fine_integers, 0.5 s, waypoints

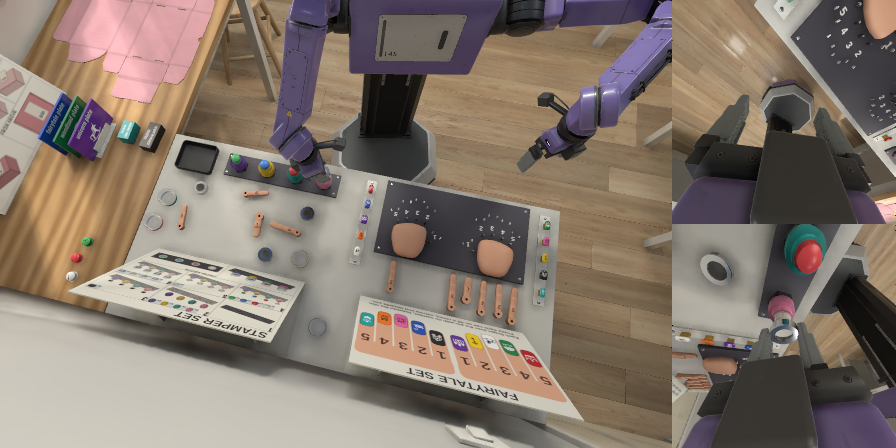R 411 -231 91, -9 26 -96, -95 -30 0, 38. L 400 308 165, 0 0 -100, 41 -91 0, 94. Base. Camera 826 -157 984, -29 -3 -96, -3 100 -3
41147,-23065,9056,-23855,17486,3411,3788,39992,30844,16527,30719,6532,37,9400,0,0,0

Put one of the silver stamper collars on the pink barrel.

41224,-22960,6432,-23805,17569,3417,52,39934,30886,16578,30751,6399,-54,9400,-20,1,0
